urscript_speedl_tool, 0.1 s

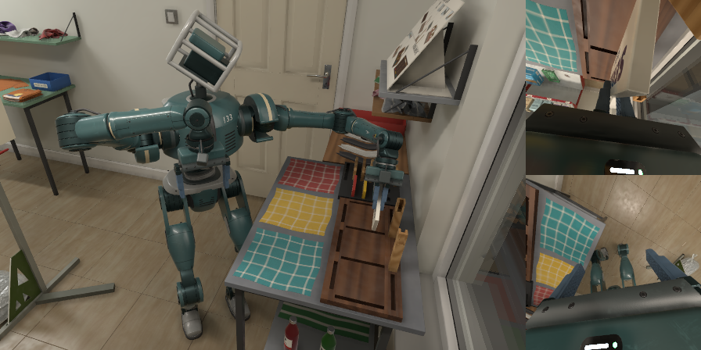R -147 528 790, 0 100 0, -91 0 -41, 110. L 376 664 905, -14 88 -45, 96 1 -28, 11. Base. Camera 1629, 1 52 85, 100 -2 0

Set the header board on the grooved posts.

speedl(in_tool([0.000, 0.000, 0.000, 0.00, 0.00, 0.00]), a=5) # right
rq_move(0) # right
speedl(in_tool([-0.033, 0.023, -0.044, 0.02, -0.50, 0.00]), a=5) # left
rq_move(255) # left
set_base([0.000, 0.000, 0.00])
